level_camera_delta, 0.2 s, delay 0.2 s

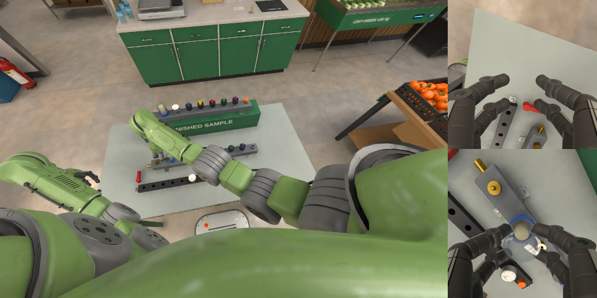R -286 684 338, 0 100 0, 42 0 91, 27, tips 19 -21 146, 18 21 146, -18 22 146, -18 -22 146. L -573 661 157, 0 100 0, -46 0 89, 33, tips 18 24 147, 18 -25 147, -18 -24 147, -18 24 147. Base. Head -10 62. Camera 1632, 0 88 47, 100 0 0

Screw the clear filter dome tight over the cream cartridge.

R500521500500500500485t500510496i501485495m501485495r501515495 L500500500500500500501t500500500i500500500m500500500r500500500 B500500500 E500500
